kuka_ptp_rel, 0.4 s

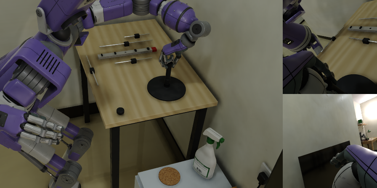R joints -6 37 117 136 110 -78 46, 244 -420 366, 72 42 -55, 67 -63 40, 96, tips 15 -12 123, 21 106 124, 4 106 125, -13 107 122. L joints 137 38 -107 71 124 -112 -142, 510 243 136, 1 -1 -100, 100 7 1, 11, tips 16 -33 124, 25 -59 125, 5 -60 125, -11 -43 55. Torso joints 272. Base. Camera 541 -992 997, -9 76 -65, 99 16 5

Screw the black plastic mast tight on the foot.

R: PTP_REL {A1 0.02, A2 -0.01, A3 0.03, A4 -0.05, A5 0.04, A6 -0.04, A7 -0.05}
L: PTP_REL {A1 2.64, A2 -2.65, A3 -4.32, A4 2.70, A5 -3.93, A6 -1.18, A7 -13.14}
L: GRIP(0.0)
